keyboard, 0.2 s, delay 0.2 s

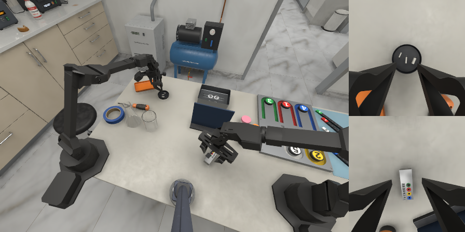R 157 594 223, -5 100 -2, -74 -2 67, 52. L -83 596 646, 24 97 -1, 11 -4 -99, 36. Camera 659, 0 81 59, 100 0 0

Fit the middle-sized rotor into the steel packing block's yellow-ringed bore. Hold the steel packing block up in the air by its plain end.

R> f3 L> f5 j1 x22
